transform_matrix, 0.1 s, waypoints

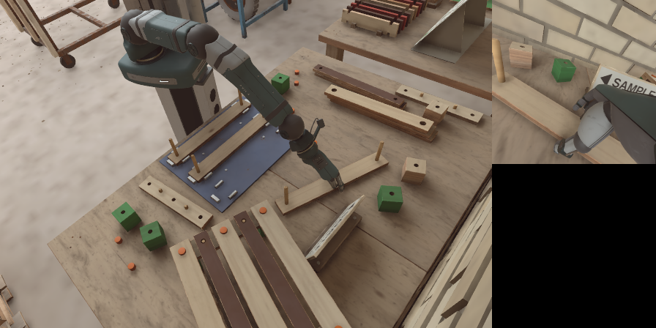R 305 742 874, -23 22 -95, 69 72 0, 46, tips 15 5 125, 15 88 126, 6 43 74. Base. Camera 938 771 1738, -56 -29 -77, -32 94 -12
matrix: -0.685 0.690 -0.234 0.305 0.653 0.724 0.223 0.742 0.323 0.000 -0.946 0.874; gripper: 0.046; thumb: 0.015 0.005 0.125; index: 0.015 0.088 0.126; middle: 0.006 0.043 0.074
base: 0.000 0.000 0.000

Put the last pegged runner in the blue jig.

matrix: -0.683 0.694 -0.227 0.305 0.656 0.720 0.227 0.742 0.321 0.006 -0.947 0.867; thumb: 0.015 0.004 0.125
base: 0.000 0.000 0.001
